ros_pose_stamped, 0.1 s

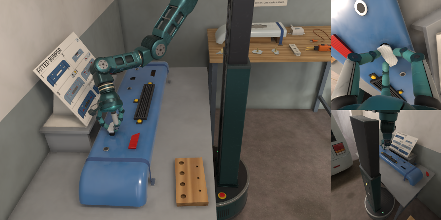R 405 432 145, 1 0 -100, 50 -86 1, 32, tips 0 -22 151, 25 14 153, -19 11 151. Base. Camera 72 1341 845, 11 -82 -56, -99 -9 -6
pose: {position: {x: 0.4050, y: 0.4324, z: 0.1449}, orientation: {x: 0.966, y: 0.260, z: 0.006, w: 0.001}}
gripper: {position: 0.0319}
thumb: {thumb_x: 0.0000, thumb_y: -0.0221, thumb_z: 0.1513}
index: {index_x: 0.0248, index_y: 0.0143, index_z: 0.1534}
middle: {middle_x: -0.0191, middle_y: 0.0110, middle_z: 0.1514}
base: {forward: 0.0000, left: 0.0000, turn_left: 0.000}

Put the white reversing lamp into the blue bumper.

pose: {position: {x: 0.4050, y: 0.4325, z: 0.1378}, orientation: {x: 0.966, y: 0.260, z: 0.006, w: 0.001}}
gripper: {position: 0.0170}
thumb: {thumb_x: 0.0000, thumb_y: -0.0158, thumb_z: 0.1491}
index: {index_x: 0.0089, index_y: 0.0054, index_z: 0.1475}
middle: {middle_x: -0.0108, middle_y: 0.0066, middle_z: 0.1481}
